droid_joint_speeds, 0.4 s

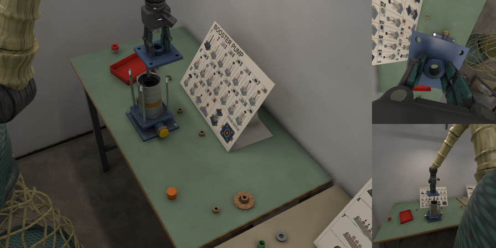R joints 167 18 -27 125 -16 -36 -57, 509 -498 323, 0 0 -100, -64 77 1, 45. Torso joints 706. Base. Camera -584 -813 1112, 69 14 -71, 20 -98 0

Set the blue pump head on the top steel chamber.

[0.04, -0.07, -0.02, 0.23, 0.00, 0.16, 0.06, 0.70, 0.000, 0.000, 0.000, 0.000]
